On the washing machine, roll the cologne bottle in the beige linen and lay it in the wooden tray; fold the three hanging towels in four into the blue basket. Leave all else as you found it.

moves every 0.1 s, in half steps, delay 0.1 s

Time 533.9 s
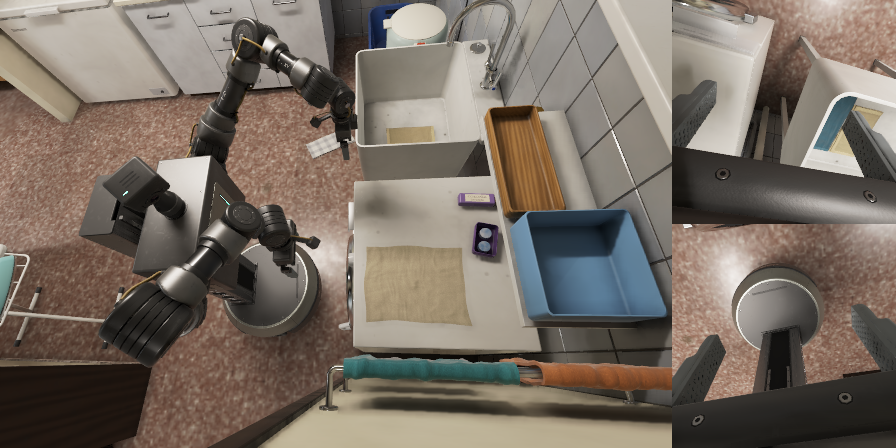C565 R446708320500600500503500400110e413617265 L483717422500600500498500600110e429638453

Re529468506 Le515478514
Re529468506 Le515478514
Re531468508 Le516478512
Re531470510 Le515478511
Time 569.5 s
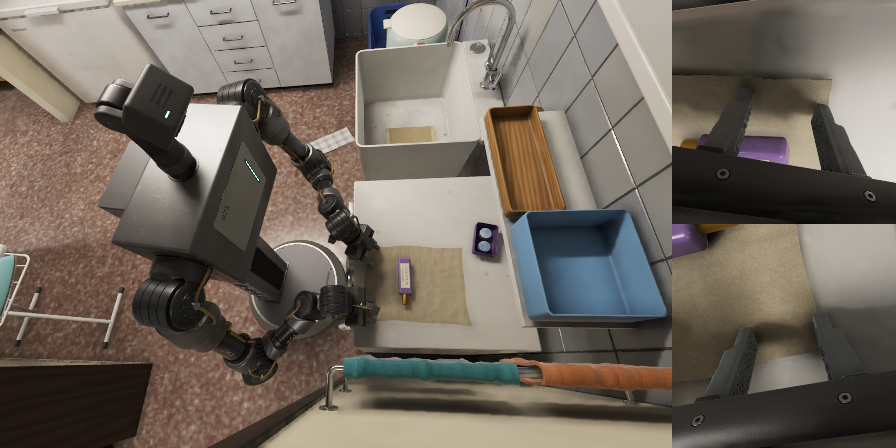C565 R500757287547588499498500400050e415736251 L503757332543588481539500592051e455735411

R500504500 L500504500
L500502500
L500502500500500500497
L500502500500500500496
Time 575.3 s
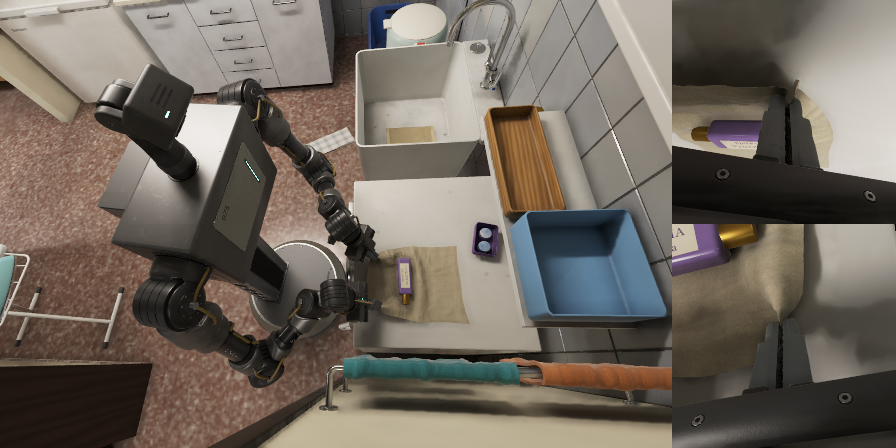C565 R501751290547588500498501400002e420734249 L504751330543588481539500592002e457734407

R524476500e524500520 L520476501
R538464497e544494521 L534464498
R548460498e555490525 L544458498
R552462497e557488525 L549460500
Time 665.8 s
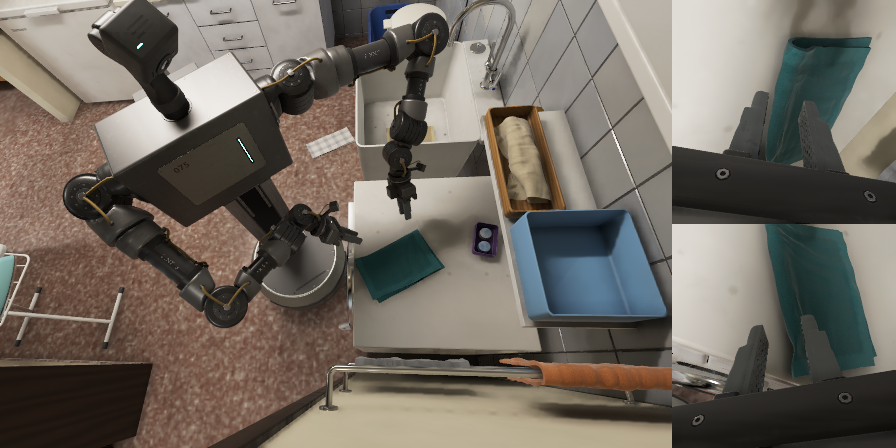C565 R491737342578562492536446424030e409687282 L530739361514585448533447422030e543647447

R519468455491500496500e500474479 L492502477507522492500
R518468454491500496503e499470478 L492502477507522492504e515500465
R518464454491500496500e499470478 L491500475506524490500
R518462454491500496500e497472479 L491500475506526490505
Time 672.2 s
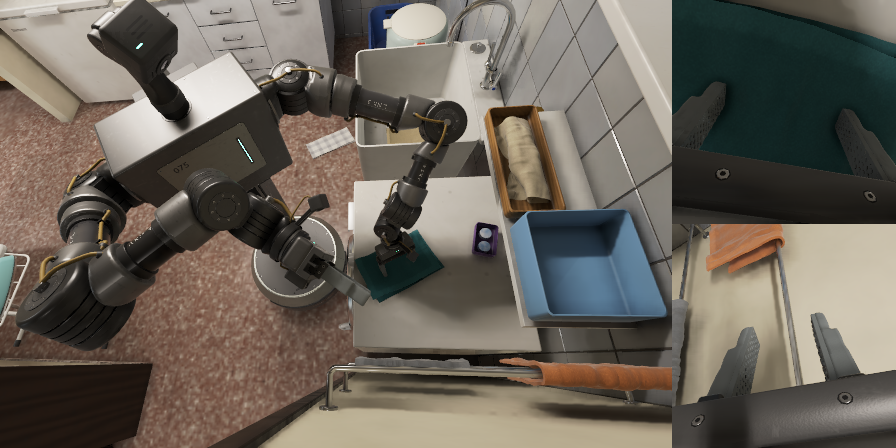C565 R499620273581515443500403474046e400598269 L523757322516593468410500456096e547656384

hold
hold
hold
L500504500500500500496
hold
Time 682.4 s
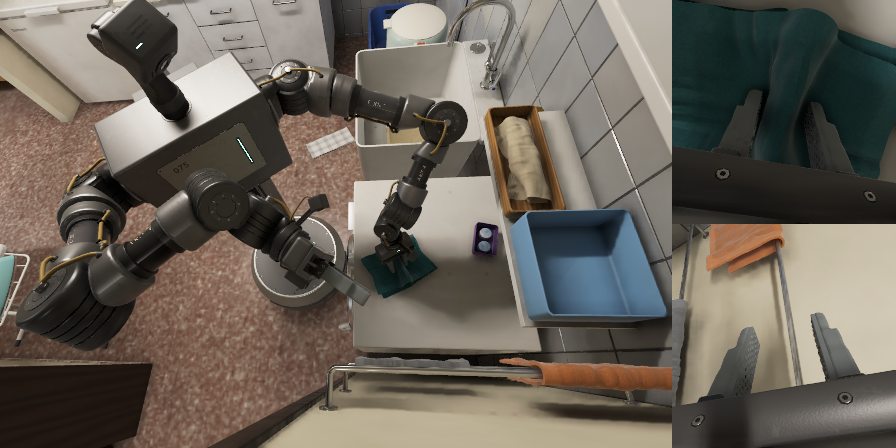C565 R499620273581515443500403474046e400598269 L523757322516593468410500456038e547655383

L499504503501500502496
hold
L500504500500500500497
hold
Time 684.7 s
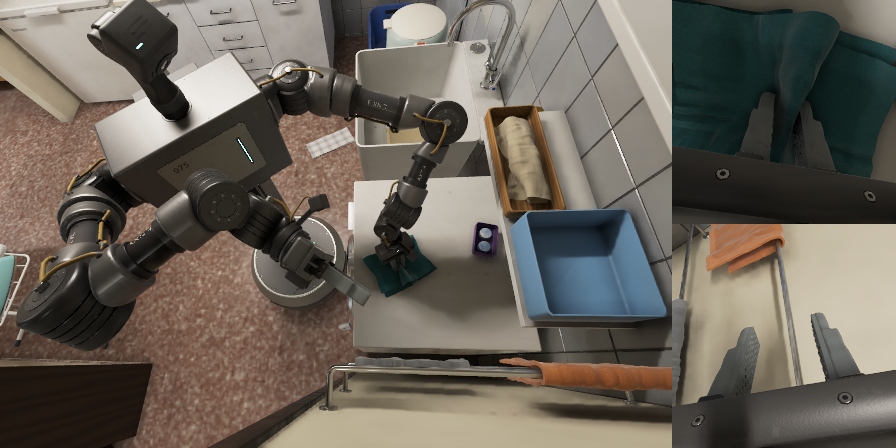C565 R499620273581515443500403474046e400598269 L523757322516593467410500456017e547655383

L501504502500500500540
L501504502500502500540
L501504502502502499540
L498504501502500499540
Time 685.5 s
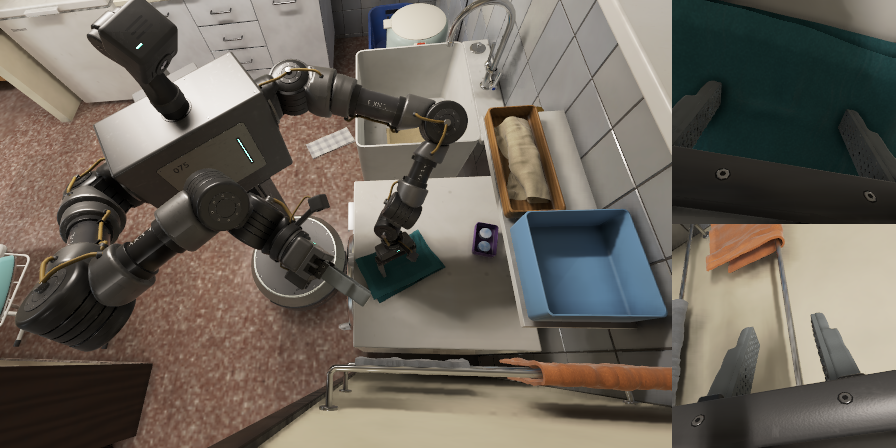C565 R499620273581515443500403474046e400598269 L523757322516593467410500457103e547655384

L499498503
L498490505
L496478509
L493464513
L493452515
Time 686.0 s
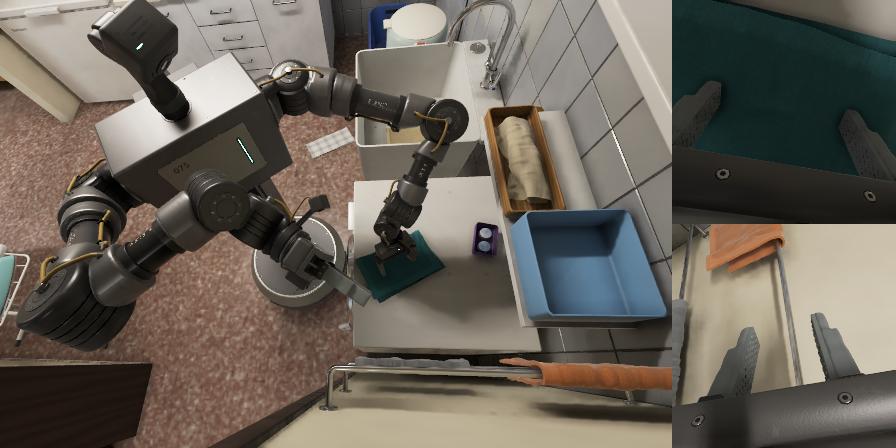C565 R499620273581515443500403474046e400598269 L523755323516593467410500457103e548654384

L491448516
L492454515
L495464512
L497478506
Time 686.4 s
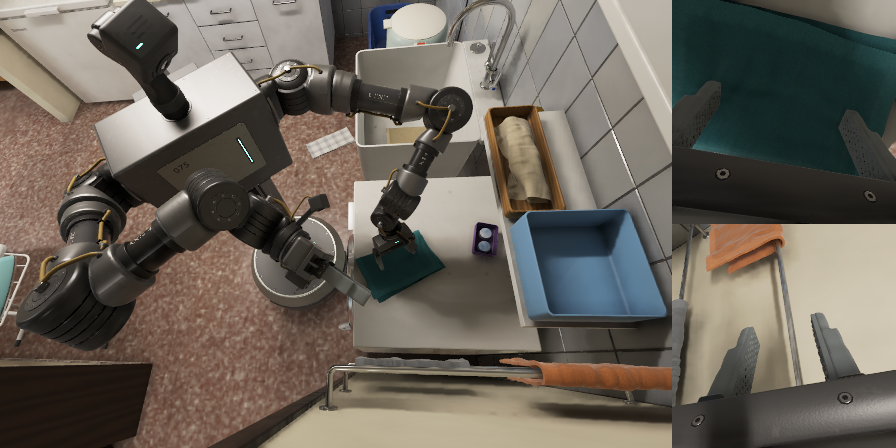C565 R499620273581515443500403474046e400598269 L521746326516593467410500457103e549649387

hold
hold
hold
L500500500
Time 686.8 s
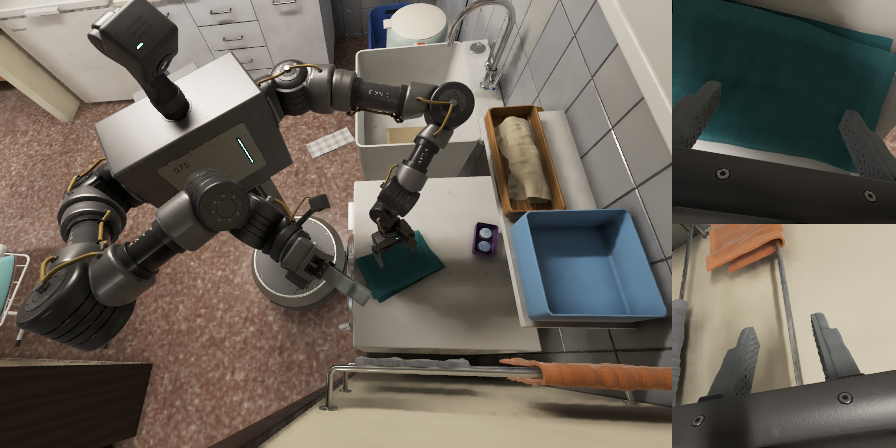C565 R499620273581515443500403474046e400598269 L521743327515593467410500457103e550647387

hold
L499500498
L498500496 B500500501
R501500502 B500500503
R505500504 L498500496 B500500505
R506500506500498500500 L498500496 B500500506
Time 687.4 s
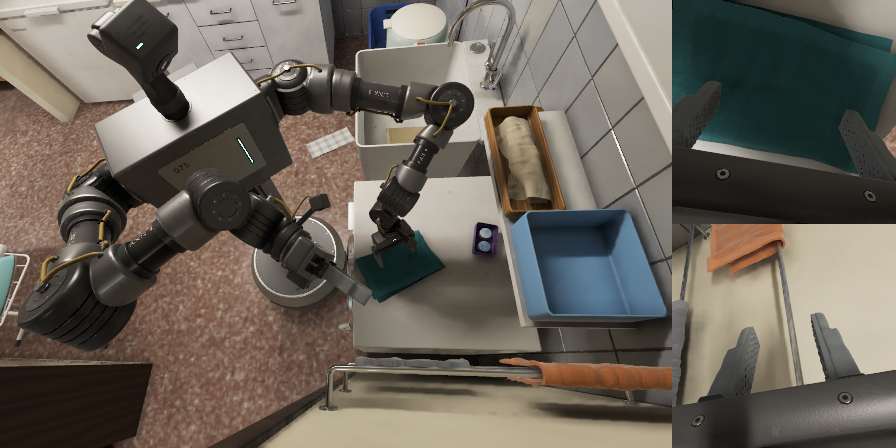C565 R499620274581515443500403474046e400598269 L521743327516593468410500456103e549647387

R506500508 L497500495500502500500 B500500507
R506500506 L495500491 B500500509
R505500506500498500500 L493498488500504500500 B500500510
R505500504 L493500486 B500500512
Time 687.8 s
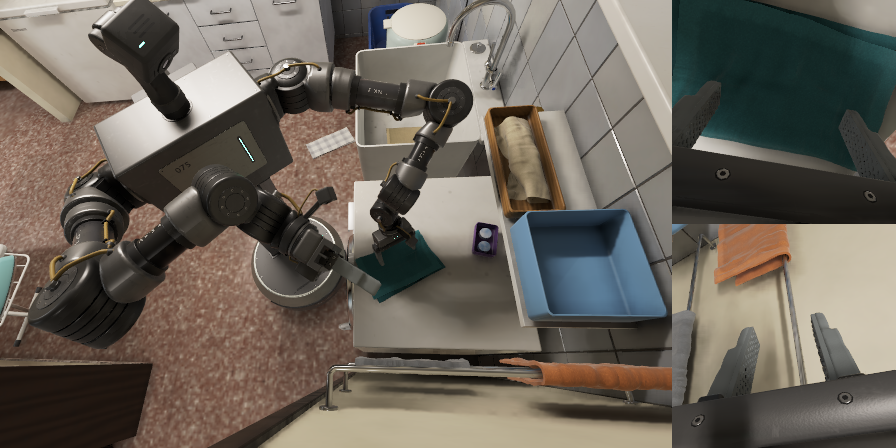C565 R503620277583515446501403474046e403598270 L521743328516593468411500455103e549647389

R504500504 L493500481500504500500 B500500513
R505500506 L489500478500504500500 B500500514
R505500506500498500500 L489498477500506500500 B500500515
R504498505 L488500475500506500500 B500500517
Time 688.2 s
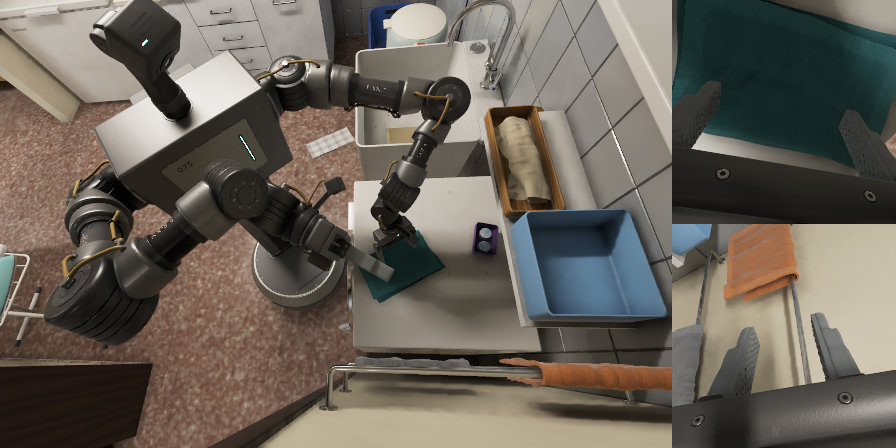C565 R508620283585515450502403474046e408598271 L522743330516593468411500454103e548647392

R502498505 L488500473500506500500 B500500518
R502500505500498500500 L484500470500506500500e492498466 B500500519
R502500506 L484498468500508500500e491494465 B500500519
R503500503 L484498466500508500500 B500500520
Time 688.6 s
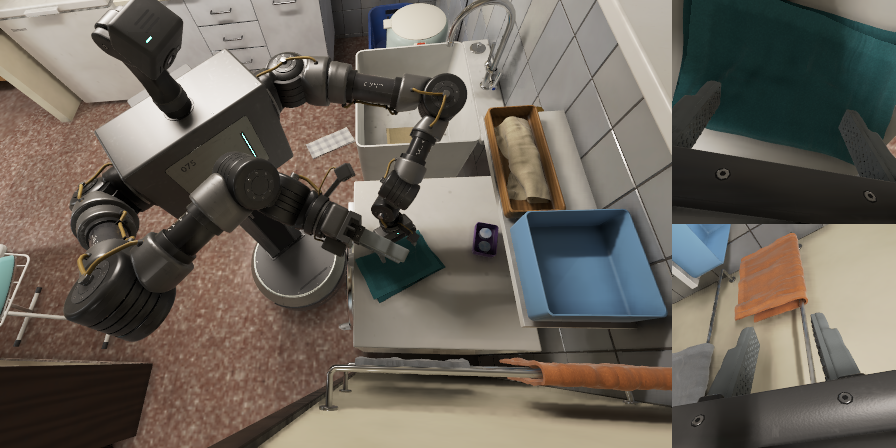C565 R514620290588515456504403474046e415598272 L522743331517593468412500453103e547647394

R503500503 L484500464500508500500 B500500522
R504500505 L482502464500508500500 B500500523
R503500508500498500500 L482500462500508500500 B500500523
L482500460500510500500 B500500523
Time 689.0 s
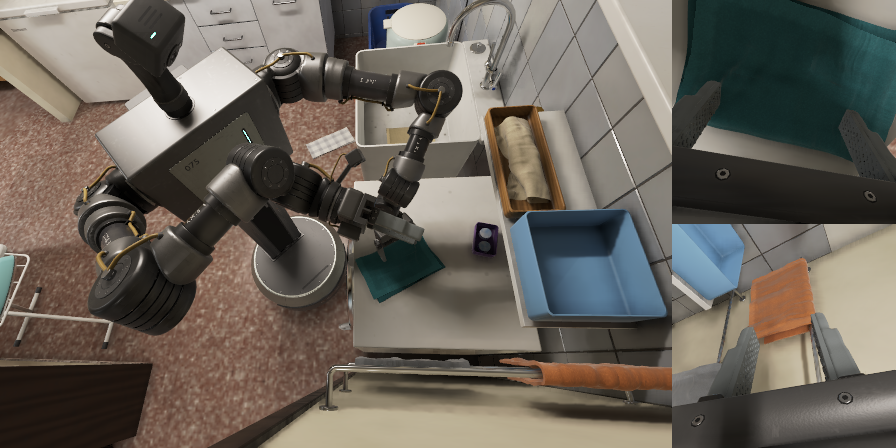C565 R521620299591515462506403475046e422598274 L523743332517593469412500452103e545647397

R501500502 L479498454500510500500 B500500524
R500498500 L480500454500510500500 B500500525
R501500502 L479498454500510500500 B500500525
R501500504 L480500456500510500500 B500500526
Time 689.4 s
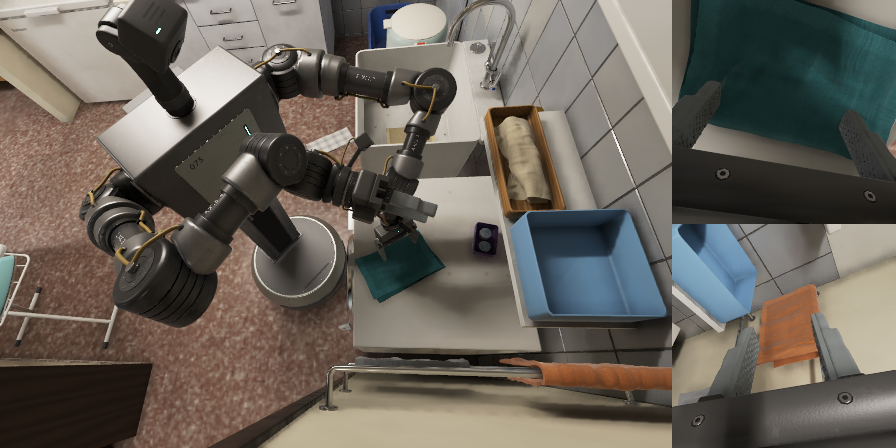C565 R527620308594515469507403475046e430599276 L523743333517593469412500452103e542648400

L478498454500510500500 B500500526
L479500453500510500500e488498456 B500500526
L478498449498512500500e487496456 B500500525
L478500449500512500500 B500500526
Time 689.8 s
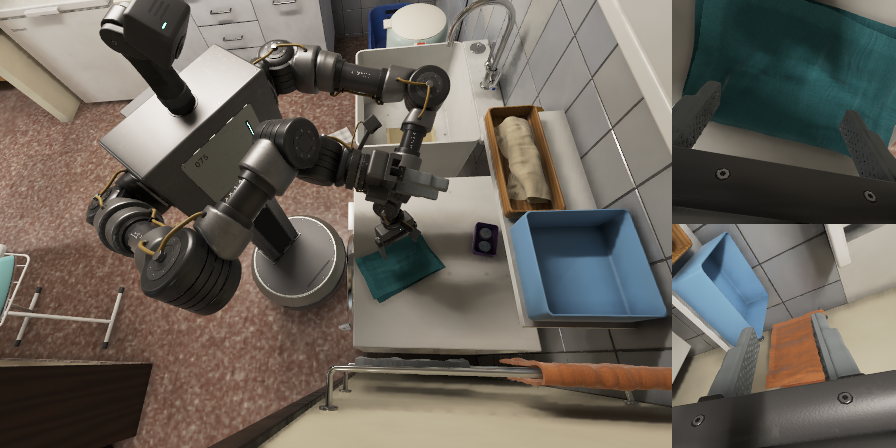C565 R533620319596515476509403476046e438599280 L524743334517594469413500451103e539648402

L477498449500512500500 B500500526
R500500502 L479500453500510500500 B500500525
L478500452498510500500 B500500525
R500498500 L479500452500510500500 B500500525
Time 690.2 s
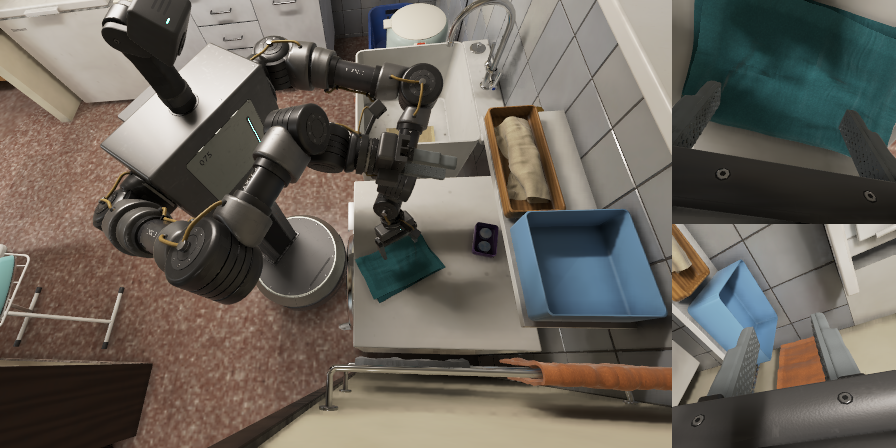C565 R538620330597515483511403477046e446599284 L524743334517593469413500451103e535648404

L480500452500512500500 B500500525
R498500496 L479498453500510500500 B500500524
R498500496 L480500453500510500500 B500500523
R498500496 L478500455500510500500 B500500522
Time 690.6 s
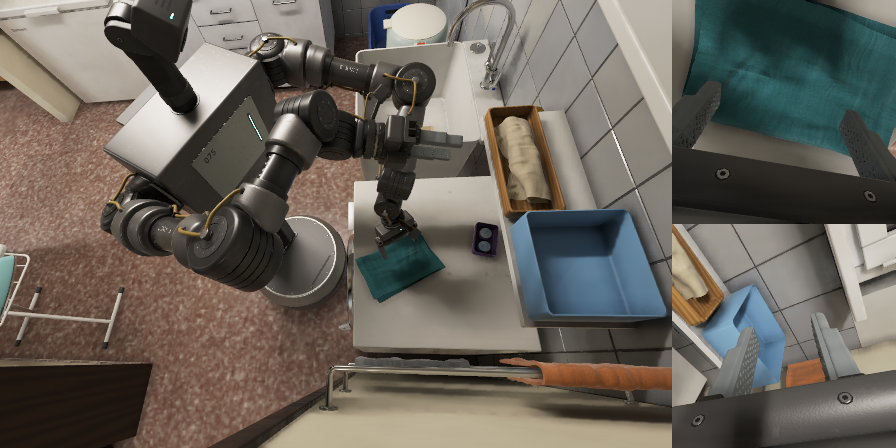C565 R541620340598515490513403477046e454599287 L524743334517593469413500451103e531649407

R498500496 L481500454500510500500 B500500521
R498500496 L480498456500510500500 B500500521
R498500496 L481498458500510500500 B500500520
R498498496500502500500 L483500462500508500500 B500500519
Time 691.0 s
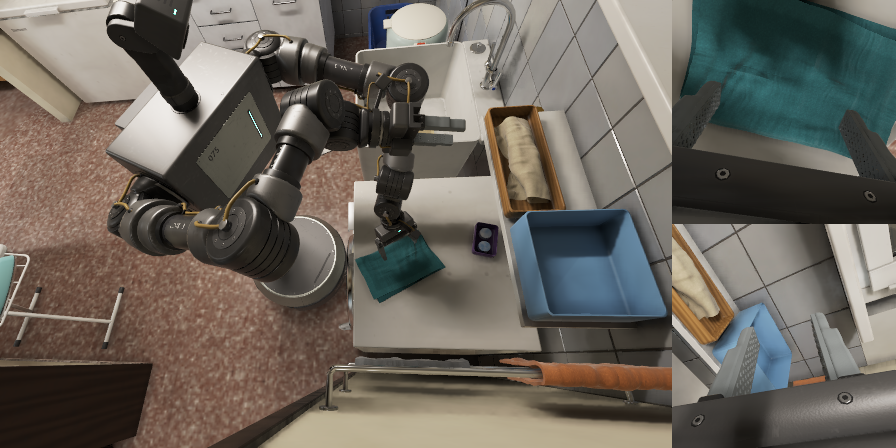C565 R544620349599515496514403478046e459599291 L523743333517594469412500452103e528650407

R498500496 L484500463498508500500 B500500517
R498498496 L484500463498508498500 B500500517
R498500494 L484500465500508500500 B500500516
R496500494 L485500467500508500500 B500500514
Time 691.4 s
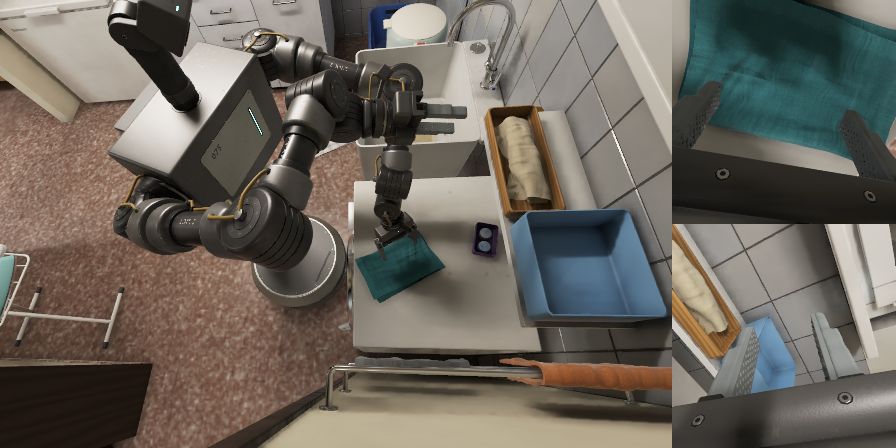C565 R545620356599515501515403479046e464599294 L523743333517593468412500452103e524650408

R497500492500502498500 L487500471500506500500 B500500512
R497500492 L487500472500506500500 B500500511
R499500494500502500500 L489498475500506500500 B500500511
R499500494 L490498479 B500500509
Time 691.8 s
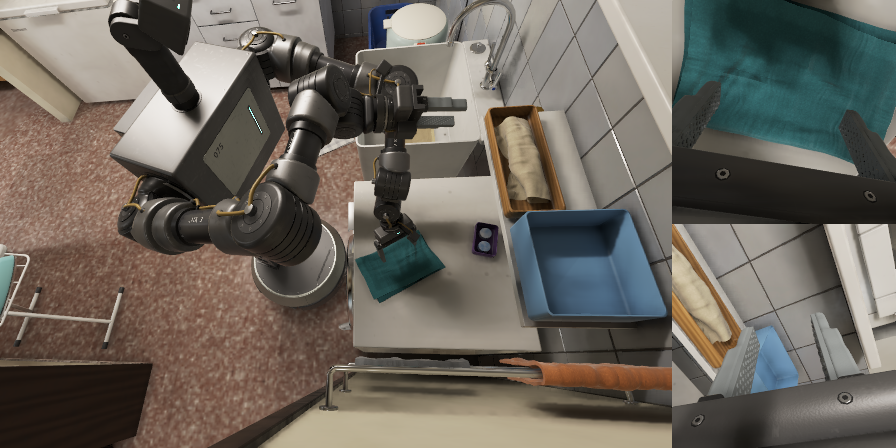C565 R546620359599515503515403479046e468599296 L523743331516593468412500453103e522651408

R499498494 L490500481500504500500 B500500507
R499498492500502500500 L492500483500504500500 B500500506
R497500490 L492500483500504500500e494494483 B500500505
R497500492 L494498487
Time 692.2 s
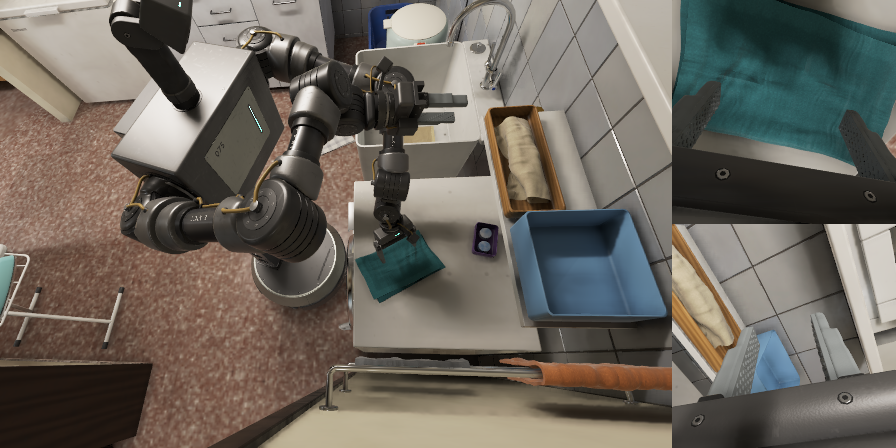C565 R546620361599515504516403479046e469598297 L522743330516593468411500454103e520651407

R497500492500502500500 L496498489500502500500 B500500501
R499498492 L495500491
R499500494 L497500493500502500500
R499500496 L497500495
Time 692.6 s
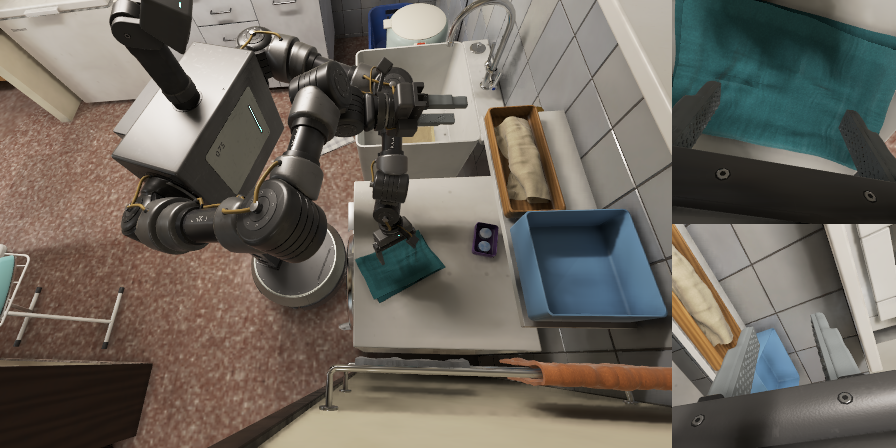C565 R546620360599515504515403479046e470598297 L521743329516593468411500454103e519650406

hold
hold
hold
E496501
E476505
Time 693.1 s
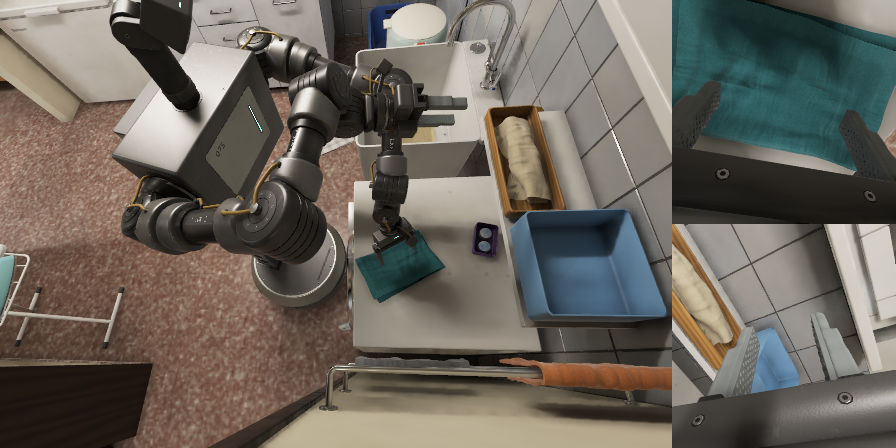C565 R546620360599515504515403479046e470598297 L521743328516593468411500455103e519650405

E445511
E414518
E397522
E400522
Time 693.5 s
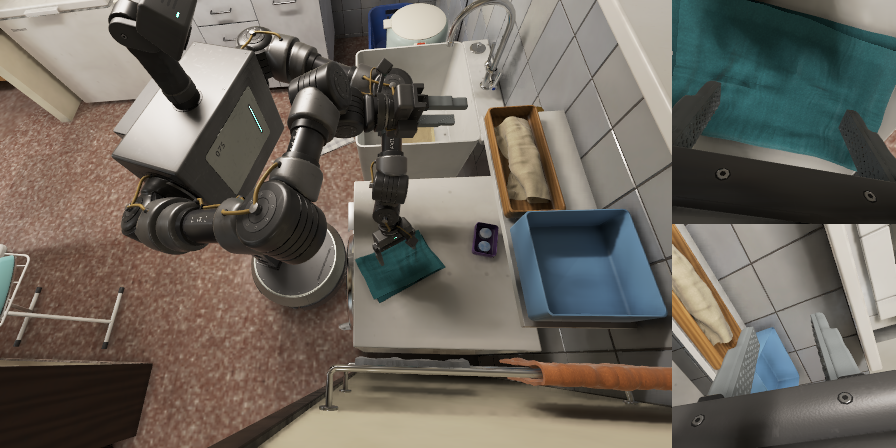C565 R546620360599515504515403479046e470598297 L521743328516593468411500455103e519650405

E424516
hold
hold
hold
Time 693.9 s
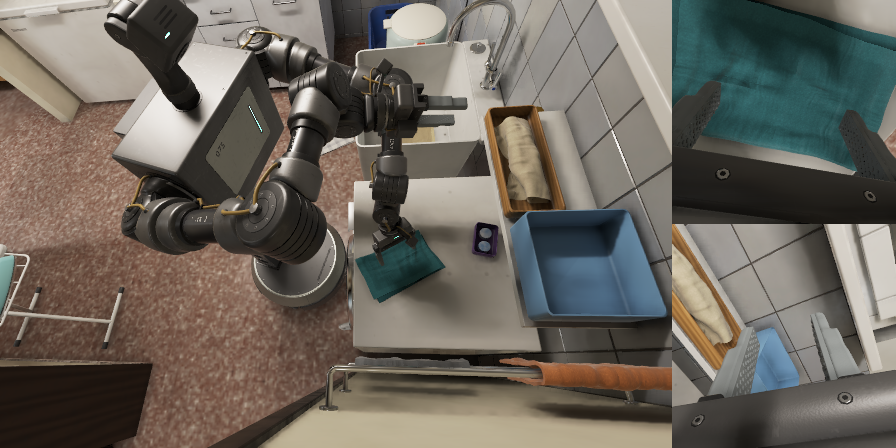C565 R546620360599515504515403479046e470598297 L521743328516593468411500455103e519650405

hold
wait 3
R503508492499500503500e496496495 L498500501497502499496
R506518482496502506500e494492492 L499502503497502497500
R509530470493504509500e489486485 L498504505494502496500
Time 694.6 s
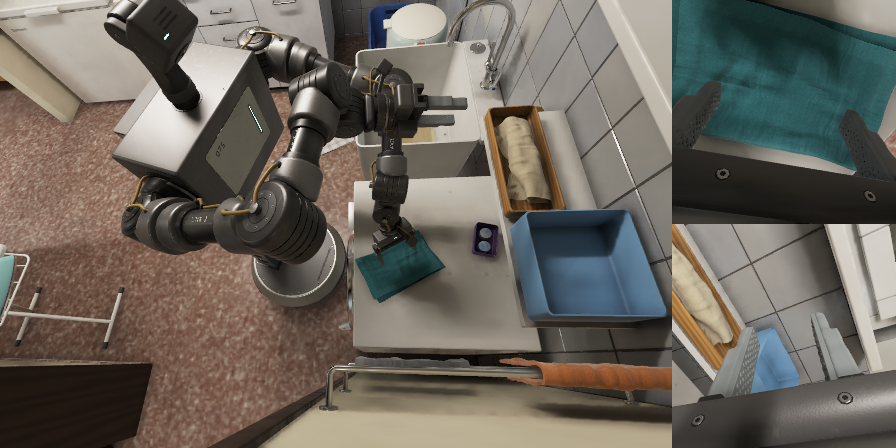C565 R546620360599515504516403479046e469598296 L521743328516593468411500455103e519650405

R512538462490504513500e487484486 L498504505491502495496
R512542458491504515500e490492481 L496504506491504495500
R511540460491504515500e495504478 L497502508491504495496
R511544459491504515500e499512477 L497502508489504496500
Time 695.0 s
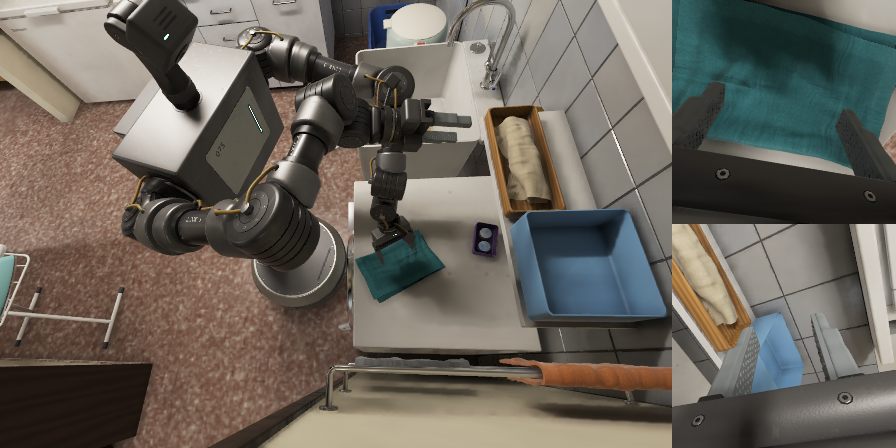C565 R548627353597523500523404484046e467596294 L521744329518591463410500457097e520652409

R512546456489502515500 L496504511489502496496
R512548456489502515500 L493504509489502496500
R511550454490502517500 L493502509489502496496
R508554453490502517500 L491500510489502496500
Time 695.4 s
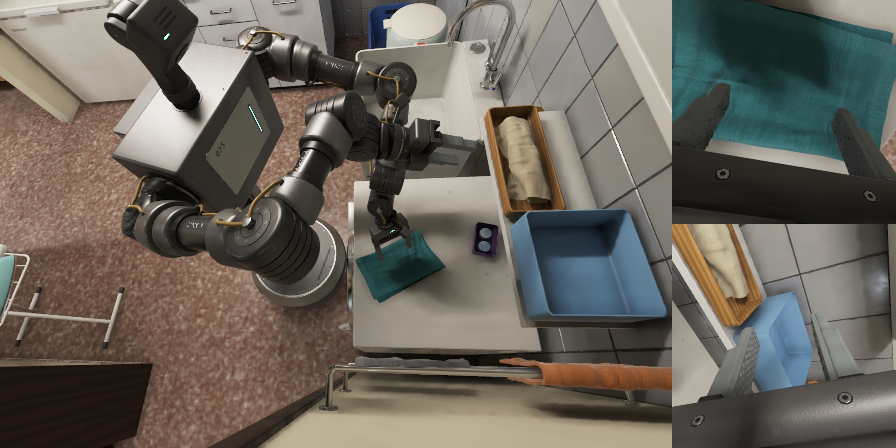C565 R551635345595532497532406490046e467599289 L520744331520588457409500458089e521653414

R508554453490502517500 L492498512489500496496
R506558454491502519500 L492498512491500495500
R506558454491500519500 L494498511492500497496
R504560453489500520500 L493498509492500497500
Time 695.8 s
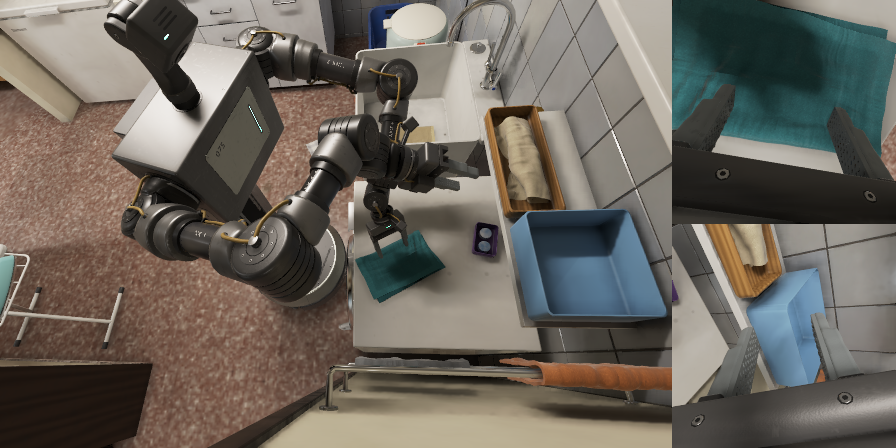C565 R552646336590543493543410496046e467603284 L518744333522584451409500459081e523656420

R503562451490500522500e498516481 L495498509495500498496
R499562452490500522500 L498500505497500499500
R499564452490500522500 L499500503500500500496
R498566455492498521500 L498502501500500500500
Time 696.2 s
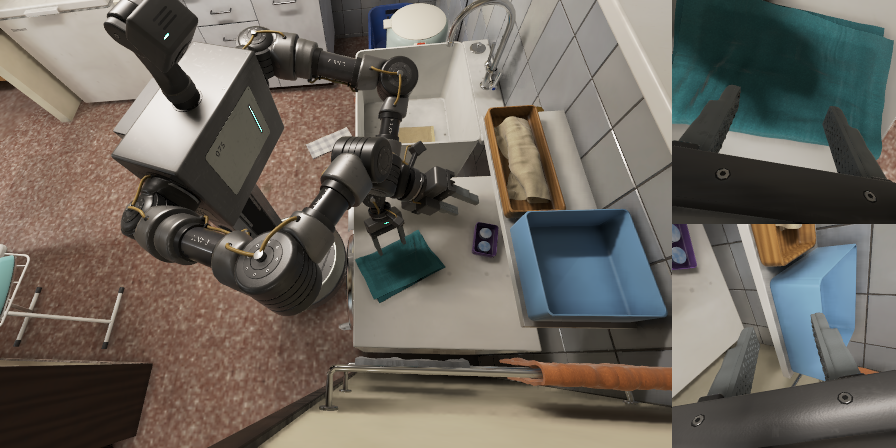C565 R553658326583555490555417502046e467607280 L518744335524582448409500459073e523656423

R497566458492498523500 L499500498500500500496
R496564460492496523500
R494566461492496523500 L500498500500500500496
R493566464492496523500
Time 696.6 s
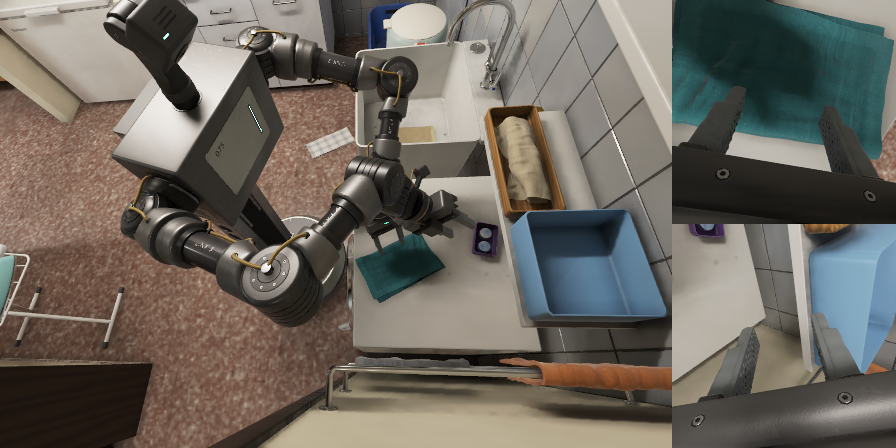C565 R552671318574566488567426507046e468613277 L518744335523582448409500459065e523657423

R490566467492496523500 L500500500500500500496
R489564470492496523500e504518500
R487566471494494522500 L500500500500500500496
R485566476494494522500
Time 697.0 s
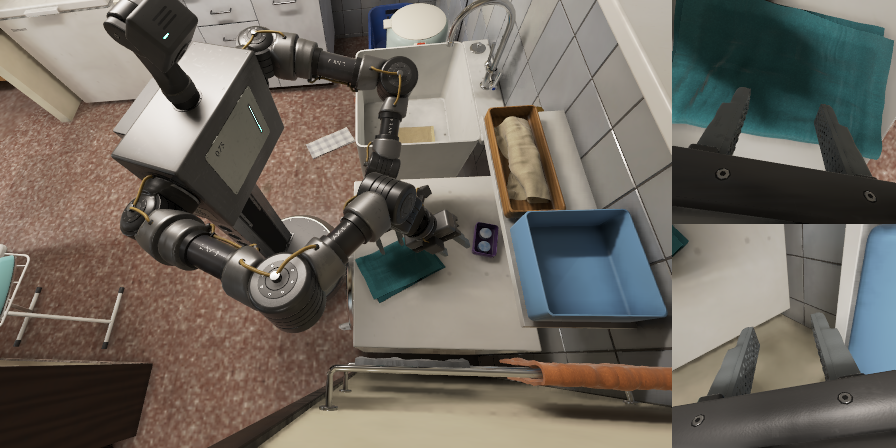C565 R551684311564576486577437513046e468618276 L518744335523582448409500459057e523657423

R484564478496494521503 L500498500500500500497
R484564483497494523500
R485562485499494522500
R482562488498494520500
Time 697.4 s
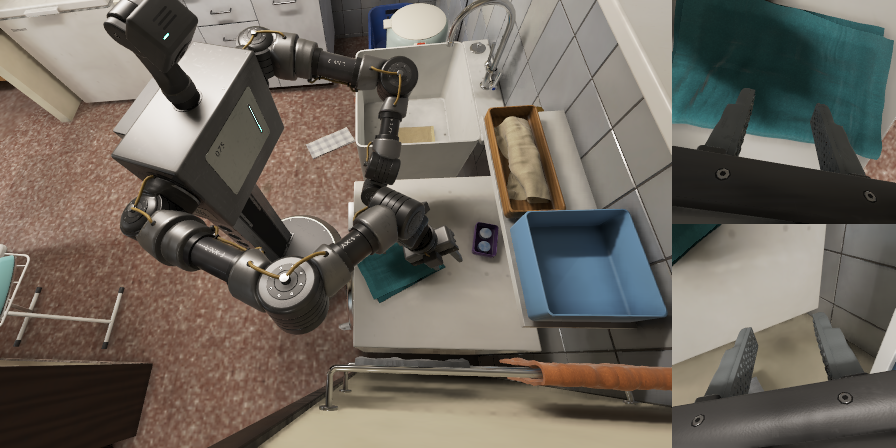C565 R548696307553584486585450518049e469623276 L518744335523582448409500459050e523657423

R480560489498492520500
R480558493498492520500
R481556497500492520500
R480556500500494520500
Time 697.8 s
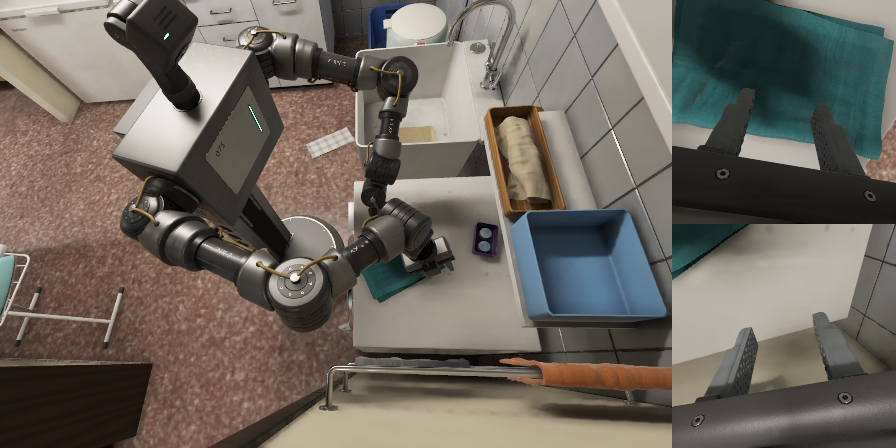C565 R545708305541590487590463523049e471628277 L518744335523582448409500459050e523657423

R480554500502494519500
R479552502502492519500e510520518
R480550504501492517500
R479546507503492516500
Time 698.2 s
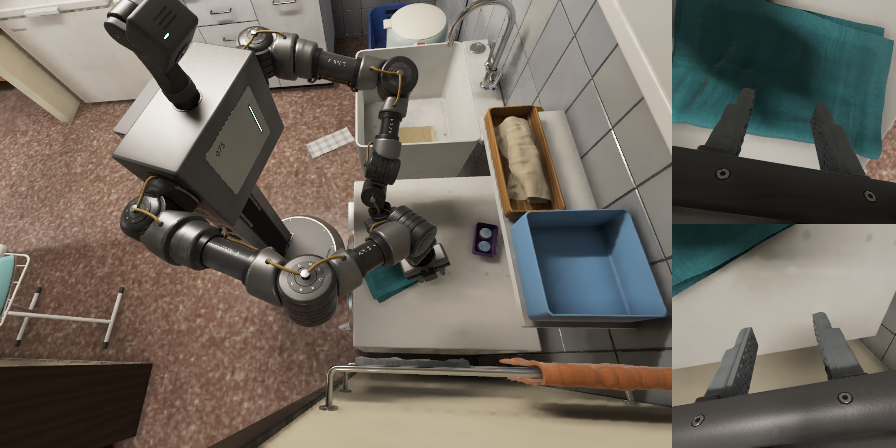C565 R541719305529595489593474527049e473634280 L518744335523582448409500459050e523657423

R479544507503494516500
R478544509503492516500
R481544510502492514500
R481540510504492514500
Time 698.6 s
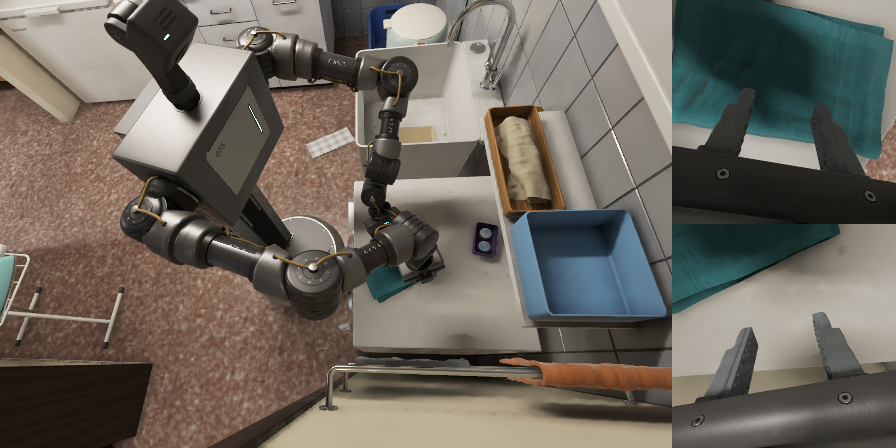C565 R537728306519598492594484531049e475638283 L518744335523582448409500459050e523657423

R481538510503494512500
R481534512505494511500
R481534512505494511500
R481532512505494511500
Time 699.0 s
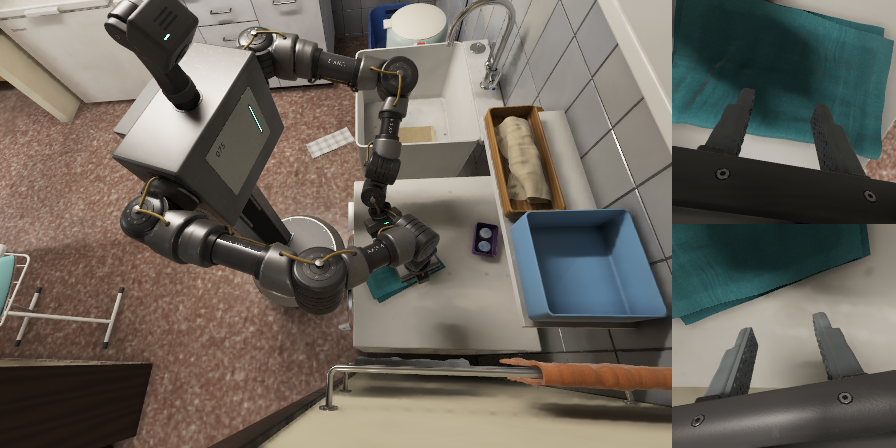C565 R533735308511599495593491535049e476643286 L518744335523582448409500459050e523657423

R483530512504494509500
R481530512504496509500
R483528512504496509500
R485524511503496507500
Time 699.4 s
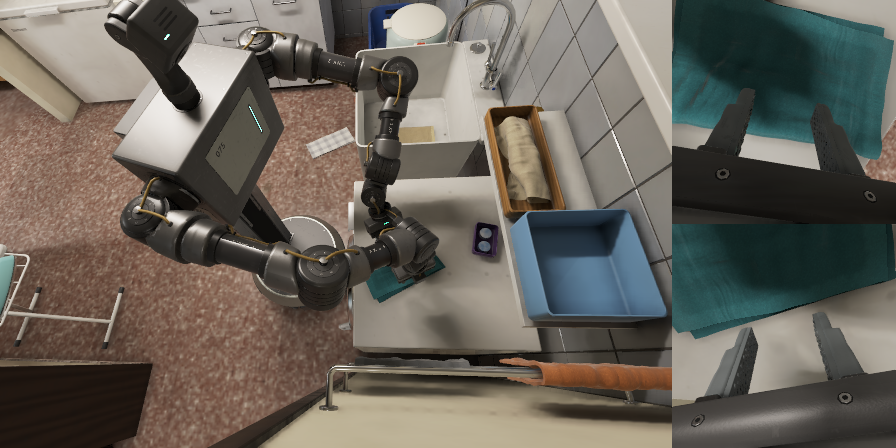C565 R530742310505600498592496539049e476647289 L518744335523582448409500459050e523657423

R489518509502496506500
hold
hold
R500500500
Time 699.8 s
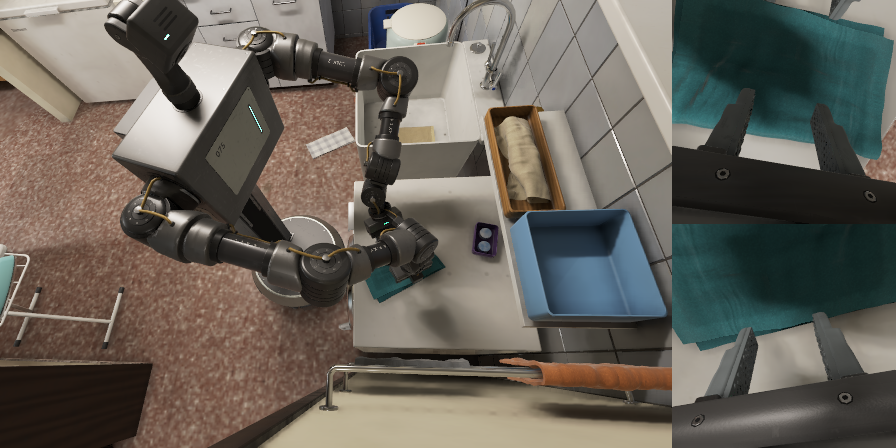C565 R528745312500600500591500541049e477650291 L518744335523582448409500459050e523657423

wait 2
R500504500 L498506501
R498510501501498502500 L498512501
R499520503 L498520501500498500500
R500526504500498500500 L500524500
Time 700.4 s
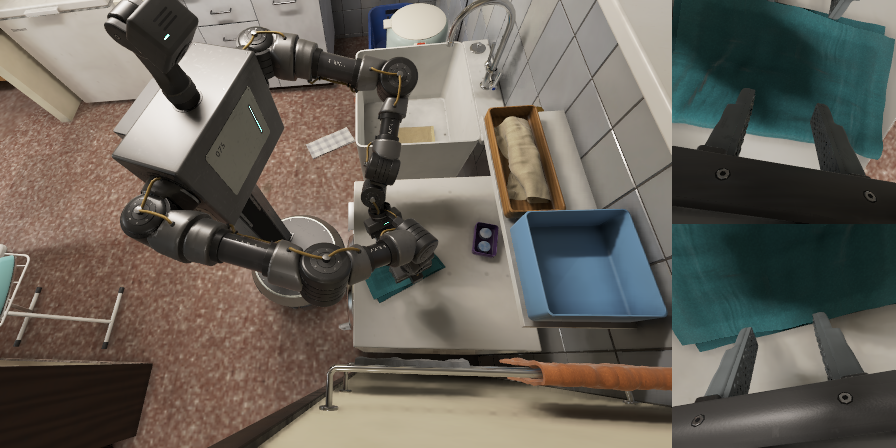C565 R528746312500600500591500541049e477650291 L517745335523582448409500459050e523658423

R500532504 L500530500500496500500
R499532503500498500500 L500532500
R499530503500498500500 L498530501
R501526502 L501526502
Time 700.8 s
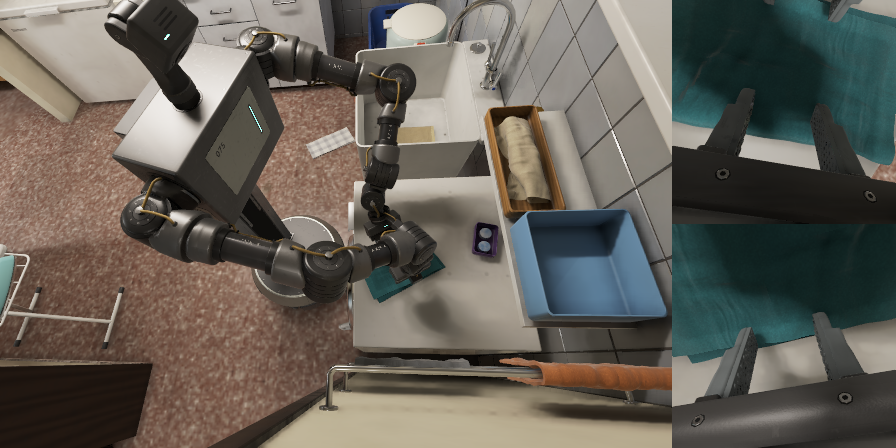C565 R528752313500600500591500542049e477654293 L517750335524582448410500457050e522662423

R501520502 L498520501
R501516502 L500516500
R498514501500498500500 L500514500
R500512500 L500512500500498500500
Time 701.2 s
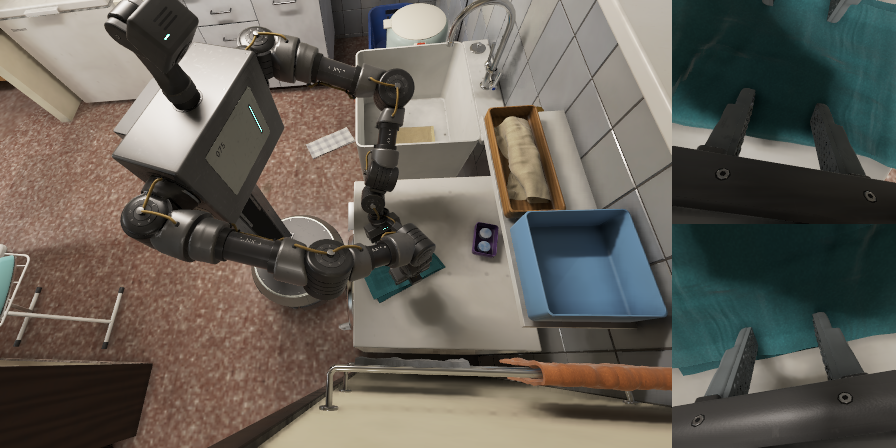C565 R528756313500600500590500543049e477657295 L517755335524582448410500457050e521665422

R499508498 L498510501
R499506498
hold
L500504500
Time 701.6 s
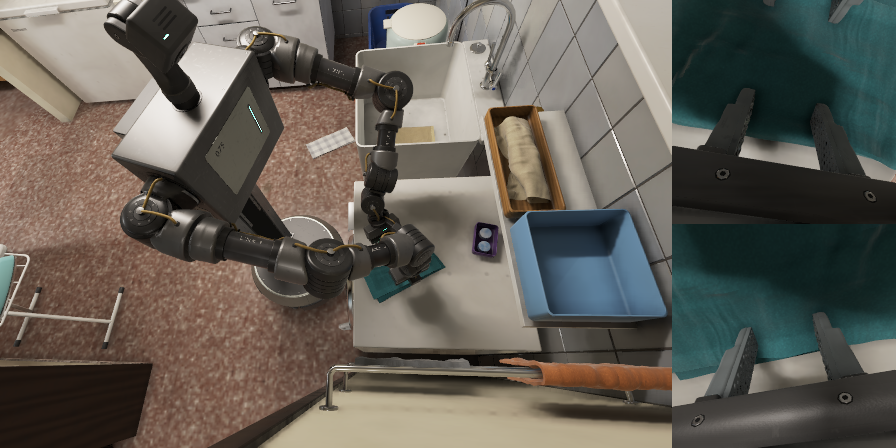C565 R528757313500600500590500544049e477658296 L517756335525582448410500456050e521666422

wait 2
R500506500500500500496 L500504500500500500496
hold
R500504500500500500496
R499504498 L500504500500500500496
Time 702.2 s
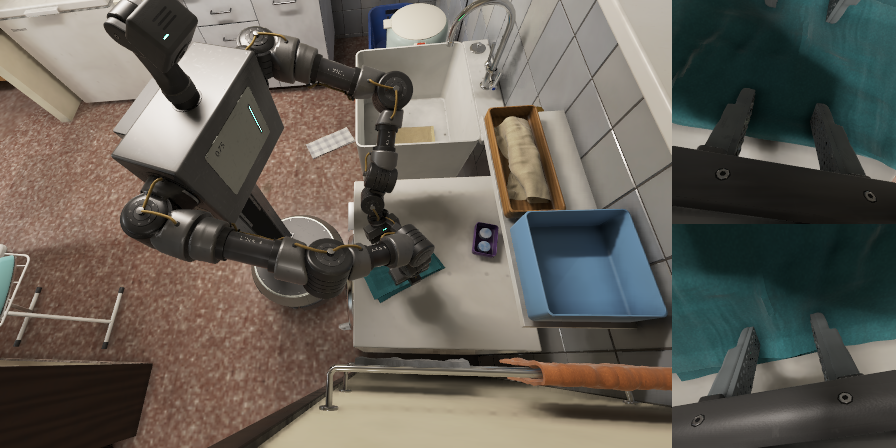C565 R528758313500600500590500544045e477659296 L517756335525582448410500456047e521667422

R499504498500500500496
L501504502501502502496
R500504500500500500496
L500504500501500502496
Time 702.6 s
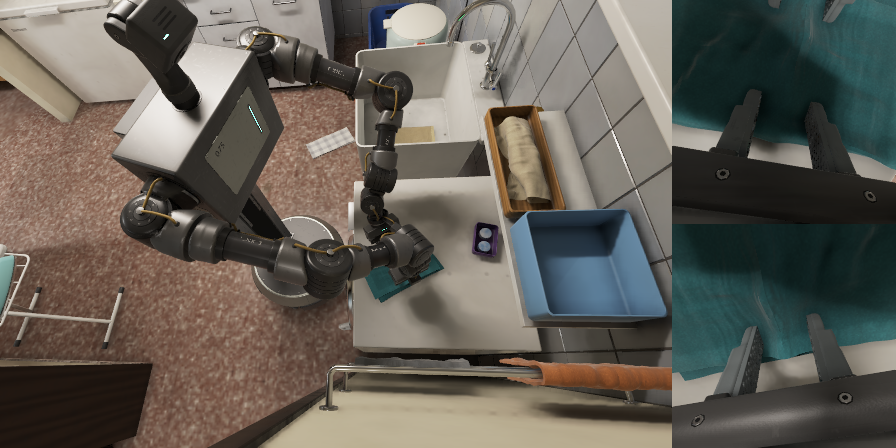C565 R528757313500600500590500544039e477659296 L517756335525582448410500456040e521667423

R500506500500500500496
L500504500502500499496
R499504498501500502496
L502504499500500500496
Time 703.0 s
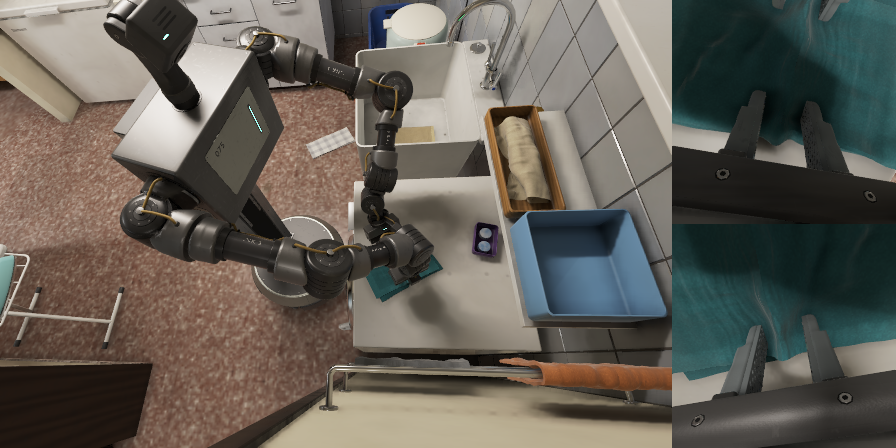C565 R528758313501600500590499544032e477659296 L517756335525582448410500456032e521667423

R502506499500500500496
L501504502500500500496
R500504500500500500496
L500504500503500501496
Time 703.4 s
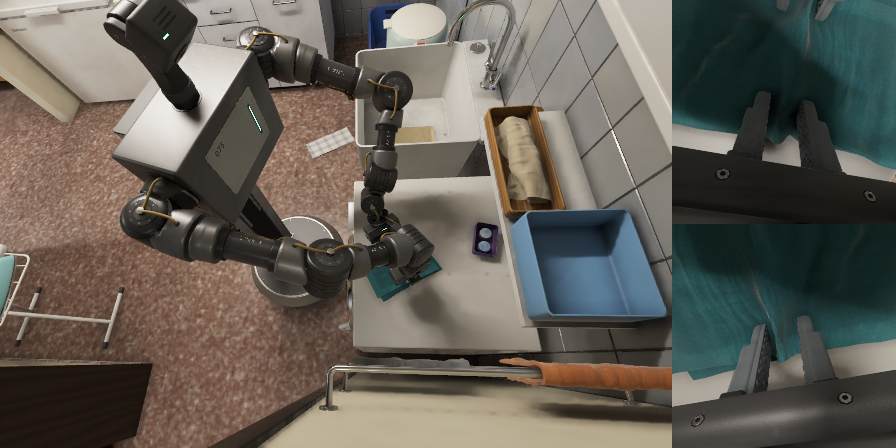C565 R528758313500600500590500544024e477659296 L517756335525581448410500456025e521667423

R499506498500500500496
L500504500501500502496
R499504498500500500496
L503504501500500500496
